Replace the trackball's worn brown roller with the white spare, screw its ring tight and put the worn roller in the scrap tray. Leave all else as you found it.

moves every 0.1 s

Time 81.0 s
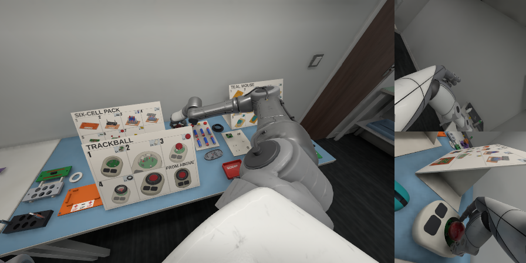C544 R469646418498593535400500494037t512514634i516586636m507547580r489543571e569568367 L355531227406509533533500594104t509510633i525388635m506387635r489387631e393610241 E454543

Ri500495500
Ri500495500
Rt500502500i500494500
Rt501503500i500494500
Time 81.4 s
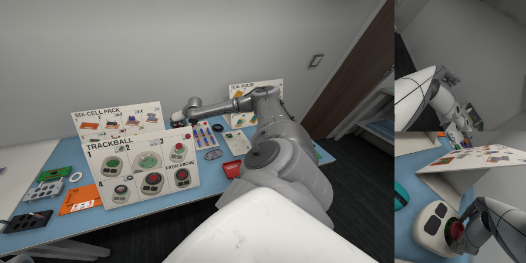C544 R469646418498593536400500494031t513516634i516581636m507547580r489543571e569568367 L355531227406509533533500594104t509510633i525388635m506387635r489387631e393610241 E454543

Rt501504500i500499500
Rt501504500
Rt501504500
Rt501504500
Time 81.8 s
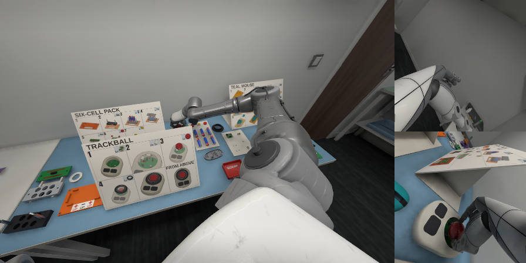C544 R469646418498593536400500494027t514520634i516581636m507547580r489543571e569568367 L355531227406509533533500594104t509510633i525388635m506387635r489387631e393610241 E454543

Rt500502500i500494499
Rt500507499i501488498m500500498r500501498
Rt501512498i502484497m500500496r500500497
Rt501514498i502484497r500500497
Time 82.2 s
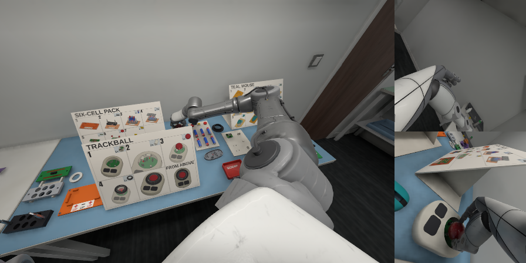C544 R469646418498593536400500494025t514521634i516579635m507547578r489544569e569568367 L355531227406509533533500594104t509510633i525388635m506387635r489387631e393610241 E454543

R500496499t501515497m500500497r500500497
R500489499t501515497i502484497m500500497r500500497
R500482498t501515497m500500497r500500497
R500476498t501514497m500500497r500501497
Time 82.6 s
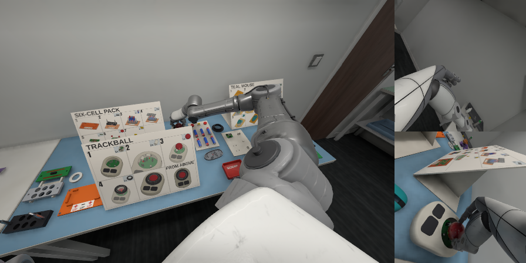C544 R469643418498593536400500494025t514522634i517578636m507547574r489544565e570566367 L355531227406509533533500594104t509510633i525388635m506387635r489387631e393610241 E454543

R500476498t501515497m500500497r500501497
R500481499t501515497m500500497r500501497
R500489498t501515497m500500497
R500495498t501515497m500501497r500501498
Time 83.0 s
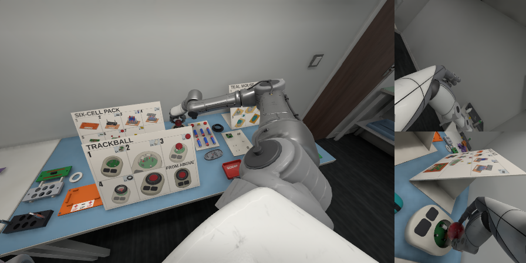C544 R469636418498593536400500494025t514521634i517578636m507547570r489545562e571561368 L355531227406509533533500594104t509510633i525388635m506387635r489387631e393610241 E454543

Rt501515497
Rt501515497m500501499r500502499
Rt501515497
R502494499t501515497
R506488500499500500500t501515497
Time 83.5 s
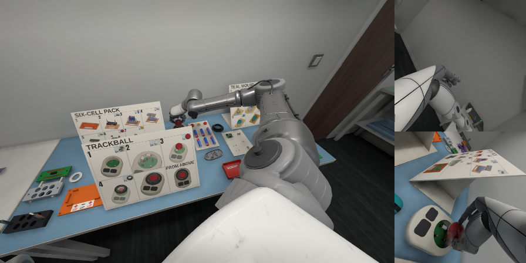C544 R469635418498593535400500494026t514521634i517578636m507548568r489547560e571561367 L355531227406509533533500594104t509510633i525388635m506387635r489387631e393610241 E454543

R513478497498501501500t501515497
R520469493497503502500t501515497
R523462484495506503500t501515497
R522458476492509503500t501515497
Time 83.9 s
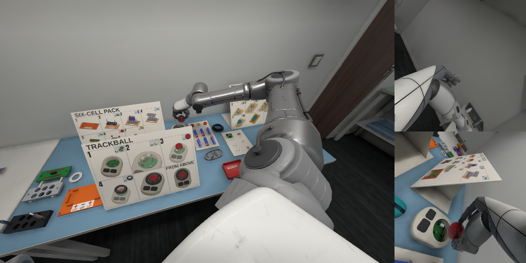C544 R476624415496595532400497498026t514521634i517578636m507548568r489547560e579551364 L356531227406509533533500594104t509510633i525388635m506387635r489387631e393610241 E454543

R516457469491510503500t501515497
R506456466492510503500t501515497
R494456465493509503500t501515497
R485457467495508502500
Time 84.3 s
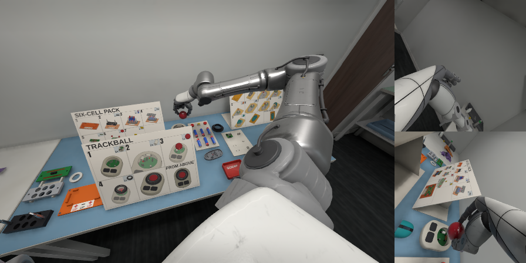C544 R479607403496597522401493513026t514521634i517578636m507548568r489547560e586539359 L355531227406509533533500594104t509510633i525388635m506387635r489387631e393610241 E454543

R477458468496507501500
R471460470498506500500
R467463470499506500500e478504514
R463466472499506500500
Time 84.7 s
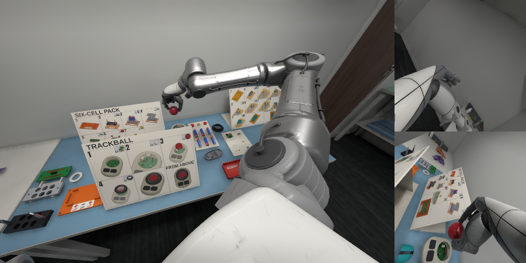C544 R468591390497598519403493522026t514521634i517578636m507548568r489547560e582538362 L355531227406509533533500594104t509510633i525388635m506387635r489387631e393610241 E454543

R459469472500506500500
R456473473501506499500
R455477474501507499500
R453480474502507499500
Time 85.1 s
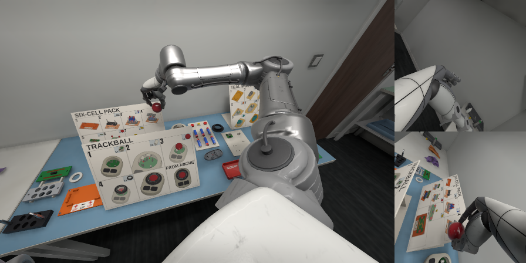C544 R451580380500598519405493531026t514521634i517578636m507548568r489547560e563544371 L355531227406509533533500594104t509510633i525388635m506387635r489387631e394610241 E454543

R451484474502507499500
R449487474502507499500e428505510
R449490476503507499500e430501505
R449493476503507499500
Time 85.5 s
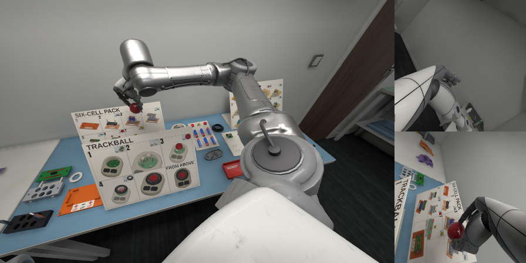C544 R430575370504598521409494541026t514521634i517578636m507548568r489547560e536546375 L356531227406509533533500594104t509510633i525388635m506387635r489387631e394610241 E454543

R449496476503508499500
R448498476503508499500
R448500477504508499500
R448502478504508499500
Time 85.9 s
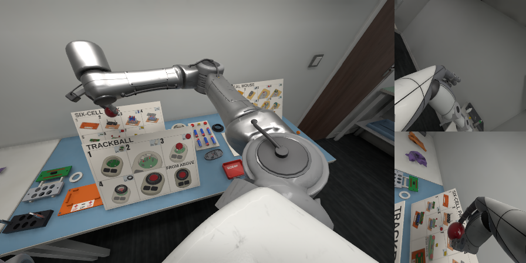C544 R409574361508597524414495551026t514521634i517578636m507548568r489547560e507546371 L356531227406509533533500594104t509510633i525388635m506387635r489387631e394610241 E454543

R449505478503508500500
R449507479503508500500e441501472
R450510479504508501500e445499469
R450512479504508501500
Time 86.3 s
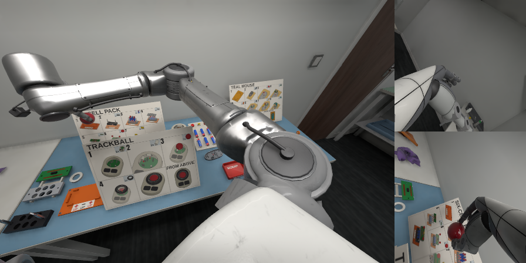C544 R388577353513595527421493561026t514521634i517578636m507548568r489547560e483546360 L356531227406509533533500594104t509510633i525388635m506387635r489387631e394610241 E454543

R451516480503508502500
R451518481503509503500
R454522481503508503500
R457526481503508504500
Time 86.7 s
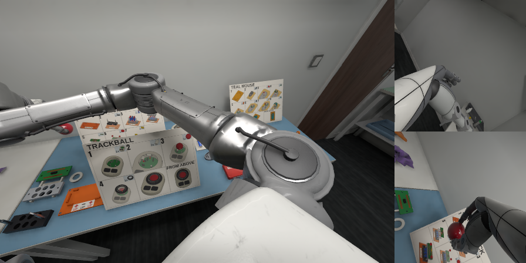C544 R368585345515595529429490570026t514521634i517578636m507548568r489547560e463549343 L356531227406509533533500594104t509510633i525388635m506387635r489387631e394610241 E454543

R460531482503508506500
R464536483502508508500e471520455
R471541485500507509500e478523461
R477546488500506510500e485528466
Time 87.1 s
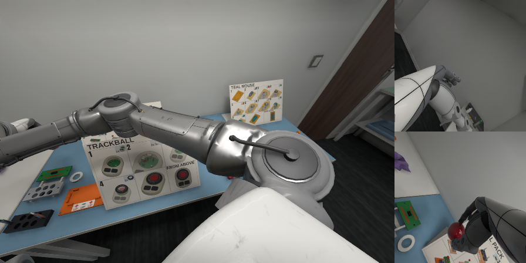C544 R352599337511595529439483578026t514521634i517578636m507548568r489547560e451556325 L356531227406509533533500594104t509510633i525388635m506387635r489387631e394610241 E454543

R484551490499506511500
R490554491498505512500
R496554494497504512500e501528491
R500553497498503511500e503517497
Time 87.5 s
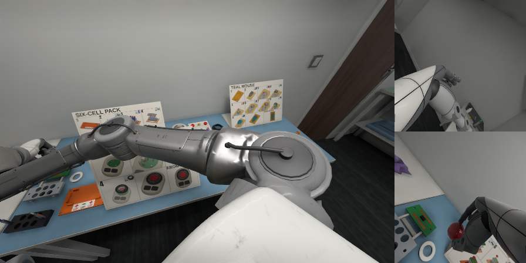C544 R346620333499596526449477583026t514521634i517578636m507548568r489547560e448568316 L356531227406509533533500594104t509510633i525388635m506387635r489387631e395610242 E454543

R503547500498502509500e502510499
R504539500497501506500e501508497
R504528502498501504500e500507496
R503519502e500508494
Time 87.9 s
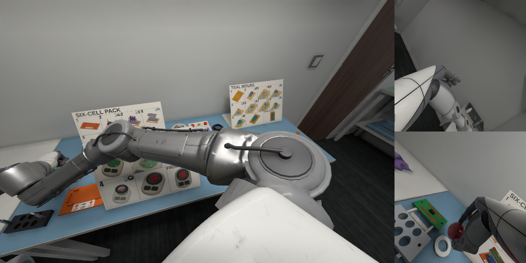C544 R346637333491597524453474584026t514521634i517578636m507548568r489547560e449571316 L356531227406509533533500594104t509510633i525388635m506387635r489387631e394610241 E454543

R502511502
hold
hold
hold
hold
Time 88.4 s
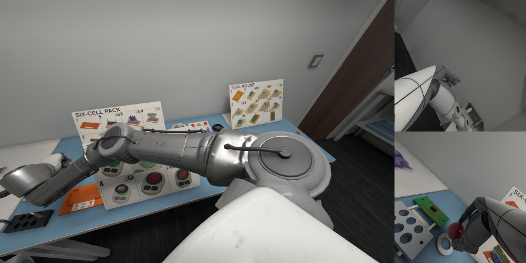C544 R346640333490597524453474585026t514521634i517578636m507548568r489547560e449573315 L356531227406509533533500594104t509510633i525388635m506387635r489387631e394610242 E454543

hold
R503499501
R504499501
hold
hold
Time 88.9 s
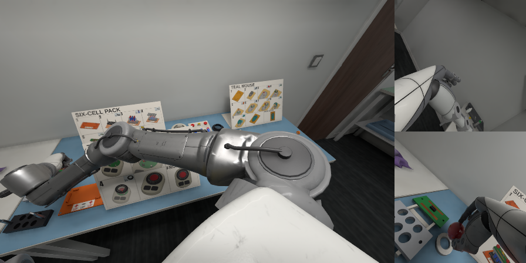C544 R346640333490597524453474585026t514521634i517578636m507548568r489547560e449573316 L356531227406509533533500594104t509510633i525388635m506387635r489387631e394610241 E454543

hold
R503504498
R504509497499500501500
R504514497
R503516498
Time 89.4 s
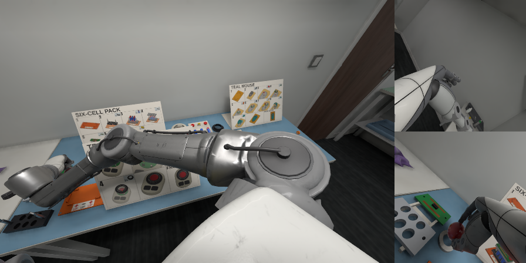C544 R347644333489597523454475585026t514521634i517578636m507548568r489547560e450575315 L356531227406509533533500594104t509510633i525388635m506387635r489387631e394610242 E454543

R503514499
R503509499
R502503500
hold
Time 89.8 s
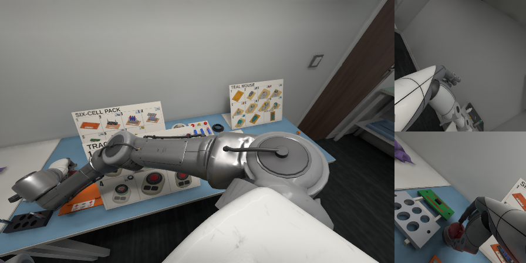C544 R347649332489597523454475585025t514521634i517578636m507548568r489547560e450579313 L356531227406509533533500594104t509510633i525388635m506387635r489387631e394610242 E454543

hold
hold
R502500500t502508499i500493499
Rt500499500i500499500
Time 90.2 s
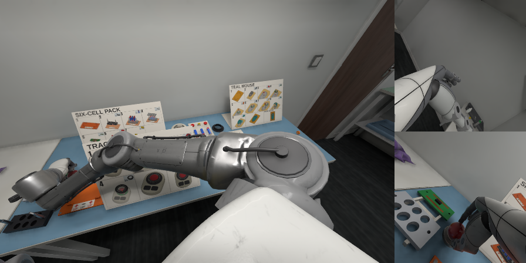C544 R347649332489597523454475585026t514521634i516578636m507548568r489547560e450579312 L356531227406509533533500594104t509510633i525388635m506387635r489387631e394610242 E454543

Ri500501500
hold
Rt500499500i500501500
hold
R503498500t499495500i500505500m500500501
R503495500t499493500i501510500m500499506r500498505
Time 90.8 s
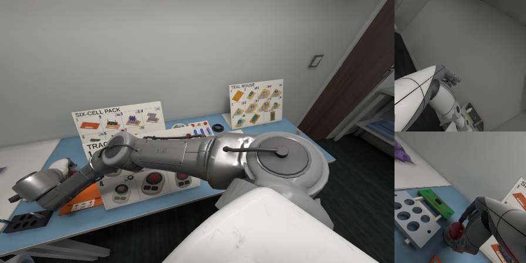C544 R347649332489597523453475585031t513518634i516582636m507548568r489547560e450579312 L356531227406509533533500594104t509510633i525388635m506387635r489387631e394610242 E454543

R502490500i500508499
R502485500t500498500i500503499m500500507r500499506
R502481500m500500506r500499506
R502479500m500500505r500499505e498486506
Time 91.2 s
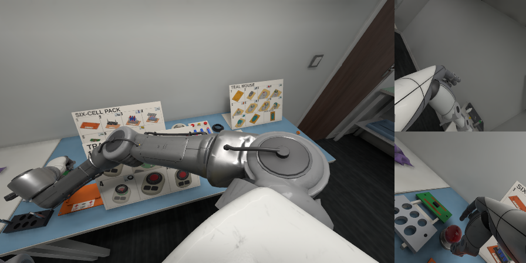C544 R347644332489597523454474585039t512513634i517589635m507547577r489545567e450576315 L356531227406509533533500594104t509510633i525388635m506387635r489387631e394610242 E454543

R502482500m500500503r500499504e498487504
R502487500m500500502r500499502
hold
R502497500
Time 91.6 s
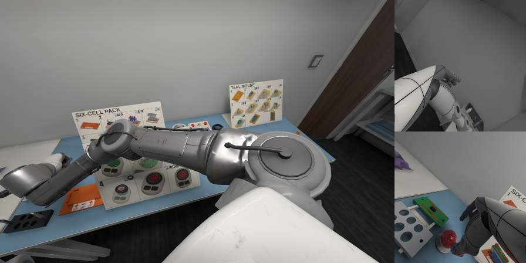C544 R347639332489597523454474585038t512513634i517588635m507547580r489543571e450572318 L356531227406509533533500594104t509510633i525388635m506387635r489387631e394610241 E454543

hold
hold
R500490501i499498500
R499481503t500503500i499495500
R498468508t501506500i500492500
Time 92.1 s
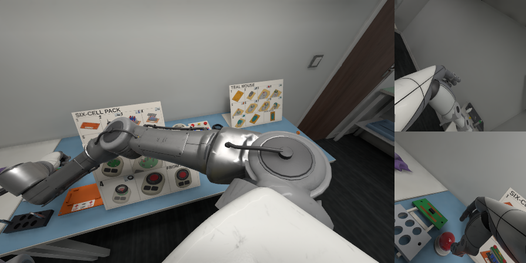C544 R347636333489597523454475585037t513514634i516586635m507547580r489543571e450570318 L356531227406509533533500594104t509510633i525388635m506387635r489387631e394610241 E454543

R498458512500501500500t501509500i500490500
R500450516500502500500t501508500i500489500e498471509
R504448519500502500500t501508500i500489500e502468514
R511449522501502500500t501508500i500489500e509468521
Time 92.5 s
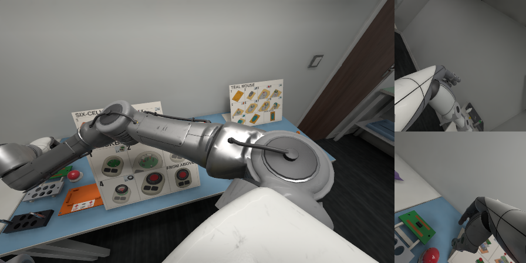C544 R346617339490597524455474586020t514524634i516573635m507547580r489543571e450558324 L356531227406509533533500594104t509510633i525388635m506387635r489387631e394610241 E454543

R518451524501502500500t502509500i501490500e513470526
R527456525500502500500t502510500i501496500e520472533
R534460525500502501500t500501500i500499500e526475537 Le502503498
R541466524500502501500t500504499i501494499m500500499r500500499e530478538
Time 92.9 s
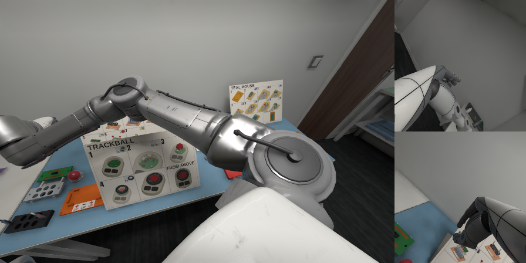C544 R355600349489596525458473586007t516533634i517565635m507547580r489543571e459546338 L356532227406509533534500594104t509510633i525388635m506387635r489387631e395611241 E454543

R544470523500502501500t500501500i500498500m499500500r501500500e534480537
R548475522500502500500t501503500r500500501e538482536
R550478521500502500500t500503501m500500501r500500501
R552481520500502500500t500503499i500497499m501500500r500500499
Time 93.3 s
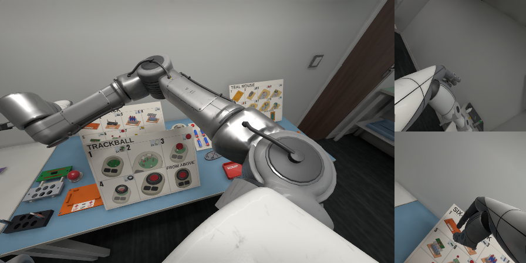C544 R374588358488596526460471587003t516536634i517563635m506547580r489543572e475538354 L356531227406509533534500594104t509510633i525388635m506387635r489387631e394610241 E454543

R552483520500502501500t500508498i501492498m501500497r500500497
R553486520499502501500t500501500i500501500m500499500r500500499e545491526
R553488520499502500500t500504499i500498499m500500499e547489523
R553489520500502500500t499497501i499506501m500500502r500500502e547492520
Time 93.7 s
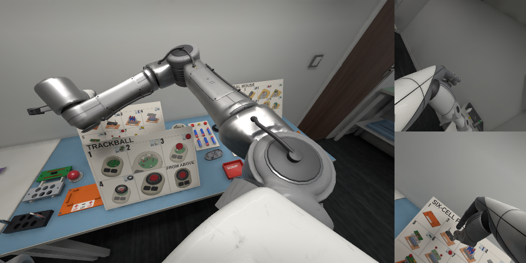C544 R394582366486595526463470588000t517540633i518560634m507547579r489543570e494533365 L356531227406509533534500594104t509510633i525388635m506387635r489387631e394610241 E454543

R554491520i499504501m500500501r500500501e550493518
R554493520500501501500e553495516
R554494521499501501500e555496513
R554496521499502501500e556498510
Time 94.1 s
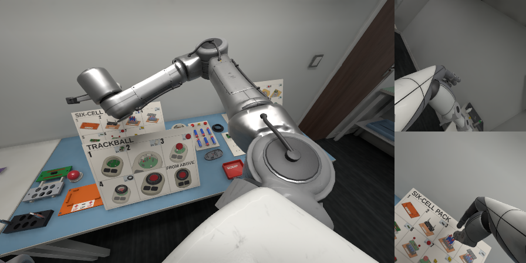C544 R416578375484595527465469588001t516538634i517563635m507547580r489543571e516531372 L356531227406509533534500594104t509510633i525388635m506387635r489387631e394610241 E454543

R553498521e555498506
R553500522500501501500e558500503
R552501523500501501500e557499499
R552504524500501501500e559500496
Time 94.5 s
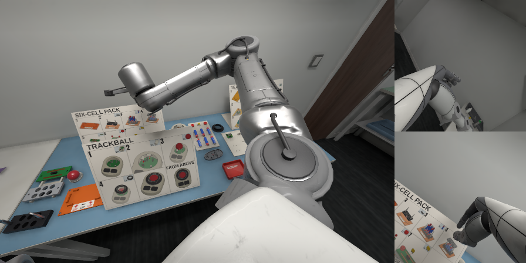C544 R437578384483595527467469589001t516538634i517563635m507547581r489543571e541530373 L356531227406509533534500594104t509510633i525388635m506387635r489387631e394610241 E454543

R551507524500501501500e556501492
R549510526e553500489
R547514527500501501500
R544518529
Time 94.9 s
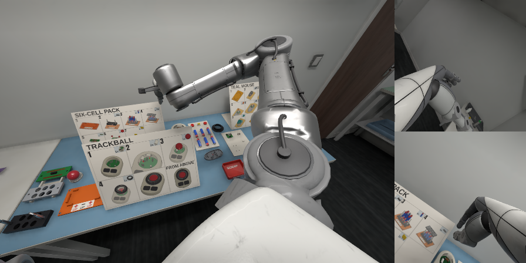C544 R457582395481594527468468589001t516538634i517563635m507547581r489543571e563530369 L356531227406509533534500594104t509510633i525388635m506387635r489387631e393610241 E454543

R542522530500500502500
R538527530500501502500
R534531530500501502500
R527536530500502502500
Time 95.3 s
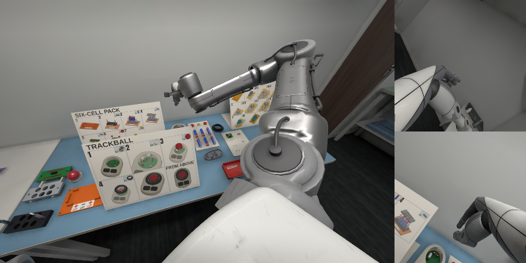C544 R473593408480594527469468590001t516538634i517563635m507547581r489543571e577532363 L355531227406509533534500594104t509510633i525388635m506387635r489387631e393611241 E454543

R521540529500503503500
R513545526501504504500e494518506
R505549523501505504500
R496551518501507505500
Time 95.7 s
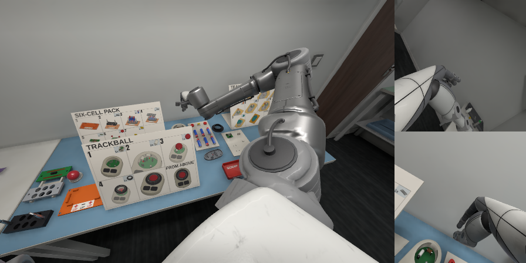C544 R478612420477593528476466591001t516538634i517563635m507547581r489543571e577539365 L355531227406509533533500594104t509510633i525388635m506387635r489387631e393610241 E454543

R490552513501508505500
R484550507501508505500
R482546503501507505500e470540511
R482539498501506504500e473532508
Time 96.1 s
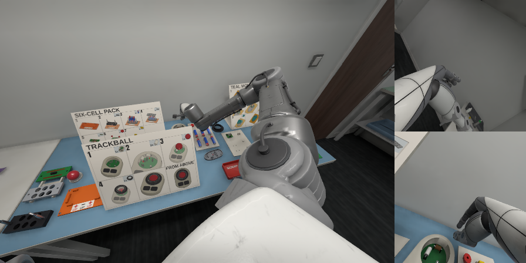C544 R473633424474591531487465593001t516538634i517563635m507547581r489543571e567555369 L355531227406509533533500594104t509510633i525388635m506387635r489387631e394611241 E454543

R485531496501504503500
R490522495
R494513496
R497506496
